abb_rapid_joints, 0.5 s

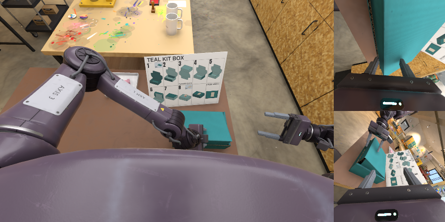R joints 41 96 -98 91 19 73 -3, 336 -388 221, 29 92 -25, 58 3 81, 80. L joints 77 4 -122 109 -23 -43 76, 300 -163 121, 29 -54 -79, 94 2 33, 59. Torso joints 829. Base. Camera 117 -1 740, 45 2 -89, 5 -100 0
T_ROB_R: MoveAbsJ [40.8,96.0,-97.6,90.7,18.7,72.7,-2.9], vmax, fine, tool0;
T_ROB_R: g_MoveTo 80.4;
T_ROB_L: MoveAbsJ [77.0,4.2,-122.4,109.3,-23.3,-42.9,76.4], vmax, fine, tool0;
T_ROB_L: g_MoveTo 59.5;
Set_torso [829.3];
Set_base [0.0,0.0,0.0];

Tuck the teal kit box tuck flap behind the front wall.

T_ROB_R: MoveAbsJ [40.8,95.9,-97.8,90.6,19.0,72.8,-2.7], vmax, fine, tool0;
T_ROB_L: MoveAbsJ [75.3,7.9,-116.7,105.0,-30.1,-23.6,82.3], vmax, fine, tool0;
T_ROB_L: g_MoveTo 80.2;
Set_base [0.0,-0.1,0.0];
